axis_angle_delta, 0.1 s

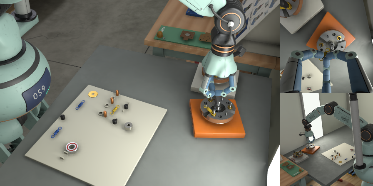R 627 99 102, 1 -4 -100, 43 -90 4, 6, tips 0 -16 133, 7 5 133, -7 4 133. Base. Camera 639 -614 717, -24 70 -67, 95 32 0

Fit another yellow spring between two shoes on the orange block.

position: 1.2 1.8 -1.0; rotation: 0.03 -0.09 -1.00 5.0; gripper: 0.0; thumb: 0.0 0.5 -0.3; index: -0.5 -0.4 -0.3; middle: 0.4 -0.5 -0.4
base: 0.0 0.0 0.0
